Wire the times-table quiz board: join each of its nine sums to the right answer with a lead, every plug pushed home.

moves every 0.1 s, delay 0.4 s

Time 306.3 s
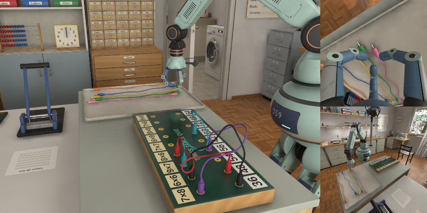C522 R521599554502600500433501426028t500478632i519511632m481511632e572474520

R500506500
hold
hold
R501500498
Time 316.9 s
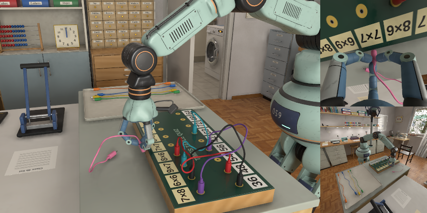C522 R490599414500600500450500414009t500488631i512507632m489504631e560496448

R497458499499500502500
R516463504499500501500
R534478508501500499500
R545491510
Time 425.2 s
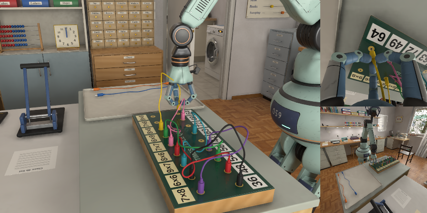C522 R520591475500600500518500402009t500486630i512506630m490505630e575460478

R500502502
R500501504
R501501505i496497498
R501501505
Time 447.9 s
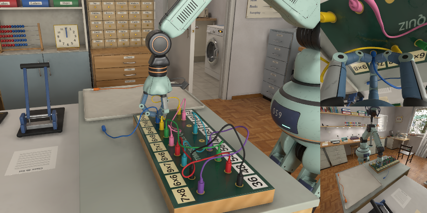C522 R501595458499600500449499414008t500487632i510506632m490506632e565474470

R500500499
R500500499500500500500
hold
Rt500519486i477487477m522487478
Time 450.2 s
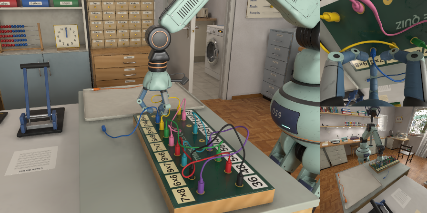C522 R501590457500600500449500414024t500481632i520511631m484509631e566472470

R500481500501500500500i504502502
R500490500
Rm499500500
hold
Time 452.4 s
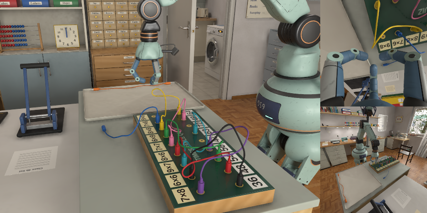C522 R494571479500600500449500414027t500478633i519511633m482511633e567462493

hold
R493500497500491500500
R484501494500481500500
R475503491500472500500
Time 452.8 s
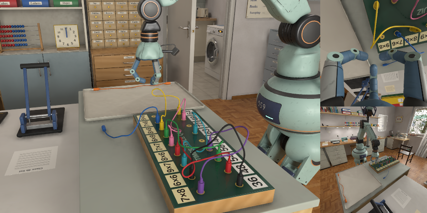C522 R494571479500600500449500414027t500478633i519511633m482511633e567462492

R469502488500464500500
R467503487500460500500
R467504487500459500500
R468507487500458500500
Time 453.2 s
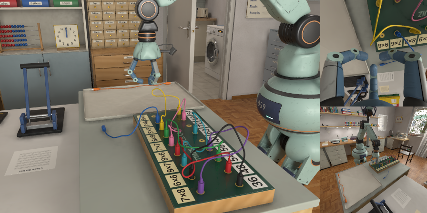C522 R491571478500600500461500408027t500478633i519511633m482511633e565464492

R469510488500459500500
R472513490500463501500
R473517490500468501500
R473524490500481504500
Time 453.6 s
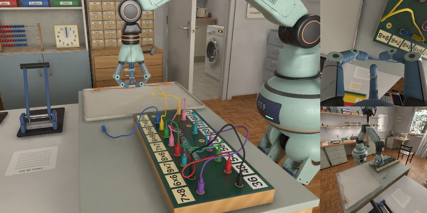C522 R477573472500600500518500402027t500478633i519511633m481511633e556477489

R473533489499493507500
R477536491498499508500
R482535493498501508500
R487527495499501506500
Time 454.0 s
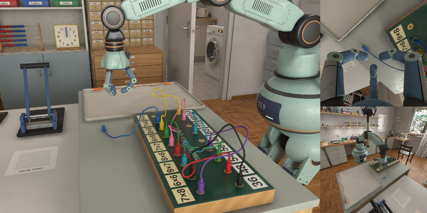C522 R464578467500600500568500426027t500478633i519511633m481511633e547496486

R492519496499500504500
R496510498499500503500
hold
hold
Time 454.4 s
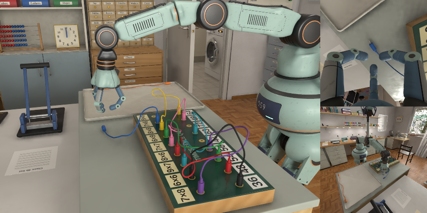C522 R455593463491600498572505431027t500478633i519511633m481511633e543512484

hold
R499507499502500500500
R499515498503500501500
R499519497504499501500
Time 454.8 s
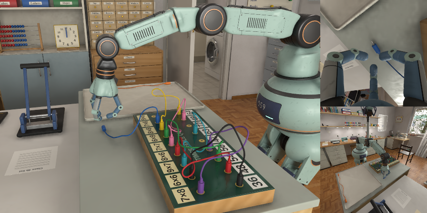C522 R452599462487599497572507431027t500478633i519511633m481511633e543515484

R500518497503499501500
R500517498503500501500
R500514499
R499511500501500500500
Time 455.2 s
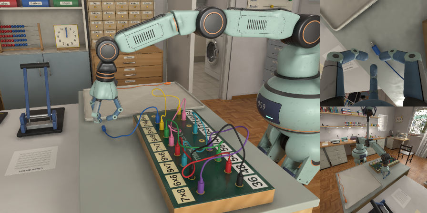C522 R452602462486599499572509431027t500478633i519511633m481511633e543518483

R500508500
R500505500
hold
hold
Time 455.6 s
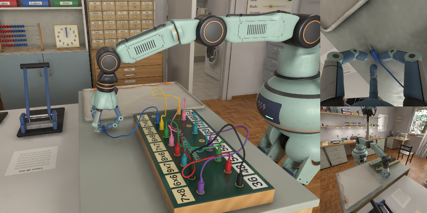C522 R452609461485599503572513432027t500478633i519511633m481511633e543525481

Ri501501502
hold
Ri501501503
R499503500
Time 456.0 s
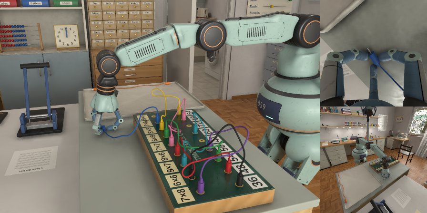C522 R452611461486599504572513432026t500478633i518510631m481511633e543528481

Ri502501503
hold
R499503499500500500500i502502503
hold
Ri502502503
R499504500t500505500i497499502m504497500
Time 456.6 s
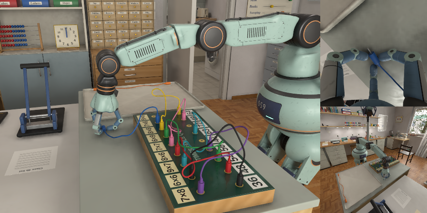C522 R452611461486599504572513432026t500478633i518510632m481511633e543529481

Ri496498501
Rt500505500m505497500
Rt500504500i496498501m505498500
Rt500499500i501501501m505498500
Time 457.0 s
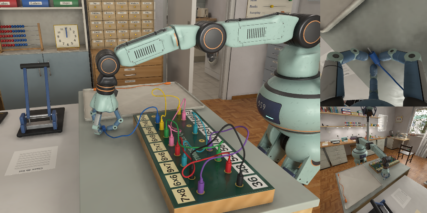C522 R452611461486599504572513432027t500478633i519510632m481511633e543530481

Rt500499500i500500501m501500500
Rt500502498i498499499m503499497
Ri497498499m503499497
R500502500
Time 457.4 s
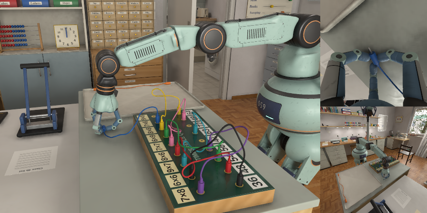C522 R452611461486599504572513432017t500483633i515509632m486508633e543530481

R499499500
R499496500
R500493500i496498498
R500489500m502499499
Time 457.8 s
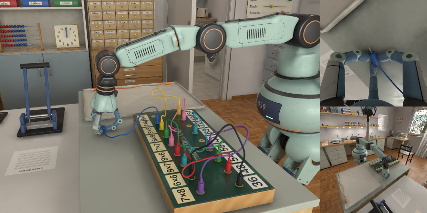C522 R452611461486599504572513432016t500484632i515508631m487507632e543530481

R500482500
R501475500499500499500
R501466500499503498500
R502462501498510498500
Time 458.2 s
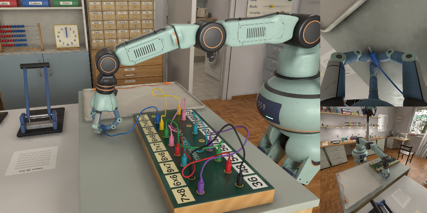C522 R452609461486599504572513432015t500484632i515508632m488507632e543528481

R505463501496525497500
R509468502494540496500m503500499
R513477503495548495500
R518483504497549493500
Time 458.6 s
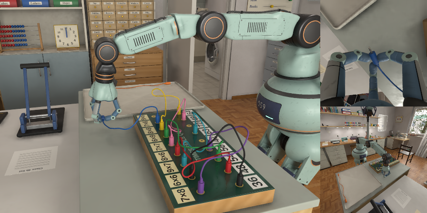C522 R452601461487599503572512431015t500484632i515508632m487506632e543521482

R524493505498549493500
R527502506498547495500
R525511506499539498500i496498497
R519521504500528500500t500501500
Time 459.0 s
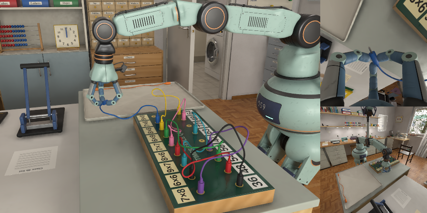C522 R455586461492600501535504407015t500484632i515508632m487506632e544513483

R509531501500514500500
R502538500499504501500
R500537500m502500499
R500529500500500501500
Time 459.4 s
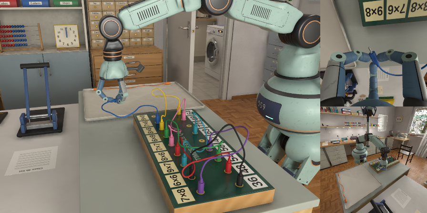C522 R466585464502600500460501408015t500484632i515508632m488507632e547498484

R500516500
R500505500
hold
hold
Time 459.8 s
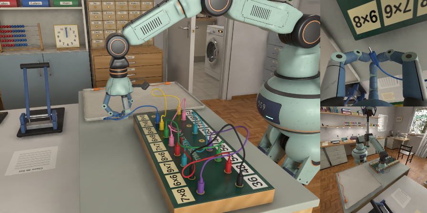C522 R469600465501600500449500414015t500484632i515508631m488506632e546501484

hold
R505501501t500502499i495497497m503500499
R509502502t500504498i493496496m506499497
R509501502
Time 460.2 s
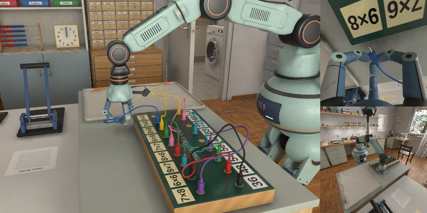C522 R469604465500600500448500414015t500484632i514508631m487506632e545504484

R506500502t500504498i492495495m507498497
R504498501
R504495501i492495495
R504493501
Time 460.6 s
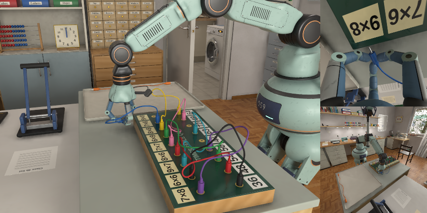C522 R471605465500600500448500414014t500485632i514508631m488506632e546501484

R504493501
R505494501
R505495501
R506495501
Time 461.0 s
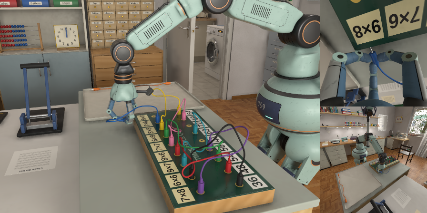C522 R472603465500600500449500414013t500486632i514508632m489506632e547498484

R508495501
R509496501i492493493m505499498
R507497501i491494493
R503497501t501500500i494498496m503500499
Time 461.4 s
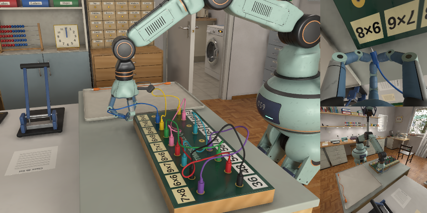C522 R473601466499600500449500414013t500485633i514509632m489506631e548496484

hold
Rm503499498
Ri496499498
Ri497499499m502499499
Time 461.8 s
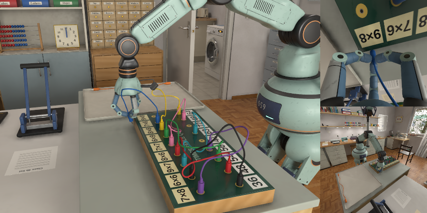C522 R476599466500600500449500414009t500487631i512505630m490506632e549492485

R498500500500499500500m503499498
R491499501500493500500t500502499i497499498m504498497
R484497503500486500500t500504499i495498498m506497497
R482494509500478500500i495498497
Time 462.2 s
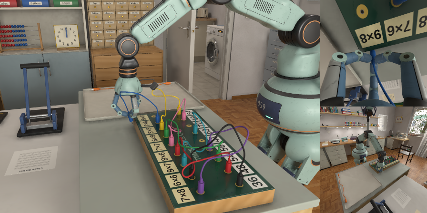C522 R476599466500600500448500414009t500486632i510505629m489506632e549491485

R484491516500472500500t500504498
R488489520500469500500i494497496m507496495
R491486522501469500500t500505497m508495494
R497481518501474500500
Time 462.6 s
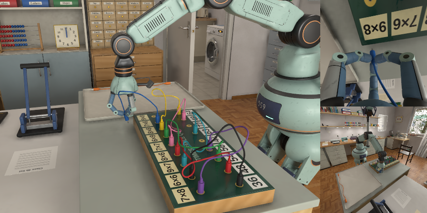C522 R471598467500600500462500407009t500487632i510505630m489506632e548495485

R503476512500481500500
R507476506500488500500
R507481503500493500500m508495493
R504489501500496500500
